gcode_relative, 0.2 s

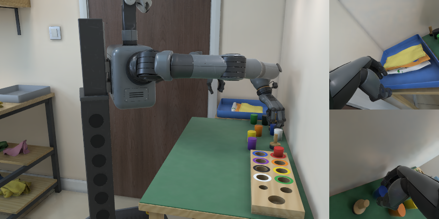R 638 -210 808, 0 0 -100, 7 -100 0, 32, tips 17 22 124, 26 72 125, 6 69 125, -13 40 67. L 571 244 876, 17 -1 -99, -99 4 -17, 37, tips 17 -20 124, 26 -73 125, 6 -73 125, -15 -73 121. Base. Camera -157 -1297 1220, 26 93 -26, 96 -27 -1

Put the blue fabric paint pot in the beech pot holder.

T1 G91 G1 X0.0 Y0.0 Z0.0 A0.0 B0.0 C0.0 S30.1
T1 M100 (middle) 0.0 -2.9 0.4
T2 G91 G1 X0.0 Y0.0 Z0.0 A0.0 B0.0 C0.0 S36.8
